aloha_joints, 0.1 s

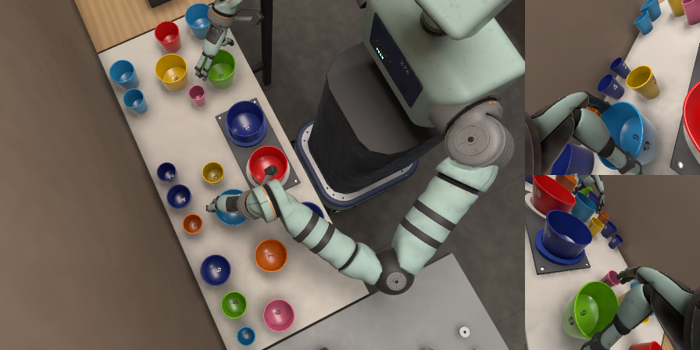R joints 94 98 -101 134 -133 39 -142, 432 -269 93, 0 0 -100, 89 45 0, 81, tips 13 -21 98, 18 100 98, 4 100 99. L joints 63 45 -48 102 71 -83 60, 563 93 66, 0 0 -100, -89 45 0, 81, tips 13 14 102, 18 -88 105, 3 -85 105. Torso joints 199. Base. Camera 546 258 1050, -9 -20 -98, -90 44 -1
[1.092, 0.780, -0.843, 1.787, 1.243, -1.452, 1.054, 1.00, 0.013, 0.014, 0.102, 0.018, -0.088, 0.105, 0.003, -0.085, 0.105, 1.632, 1.719, -1.769, 2.344, -2.325, 0.686, -2.485, 1.00, 0.013, -0.021, 0.098, 0.018, 0.100, 0.098, 0.004, 0.100, 0.099, 0.199, 0.000, 0.000, 0.000]

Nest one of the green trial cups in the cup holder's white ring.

[1.092, 0.779, -0.844, 1.785, 1.243, -1.451, 1.053, 0.89, 0.013, 0.001, 0.105, 0.018, -0.082, 0.106, 0.003, -0.081, 0.106, 1.632, 1.718, -1.769, 2.342, -2.324, 0.686, -2.485, 1.00, 0.013, -0.021, 0.098, 0.018, 0.100, 0.098, 0.004, 0.100, 0.099, 0.199, 0.000, 0.000, 0.000]
